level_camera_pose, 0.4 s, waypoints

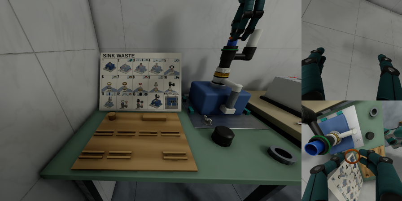R 283 -30 391, -1 100 -1, -29 -1 -96, 35, tips 0 -26 146, 12 25 147, -12 26 146. L -145 -619 117, -77 9 63, 20 97 10, 126, tips 0 75 145, 12 -74 147, -12 -74 147. Base. Head -27 29. Camera 283, 0 48 88, 100 0 0
R571493348499600499471499404035t500500500i500500500m500500500 L464345279423509563520597510126t500500500i500500500m500500500 B500500500 E500500

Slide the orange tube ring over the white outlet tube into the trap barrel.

R591479360499600498471498404020t500504499i500497499m500498500
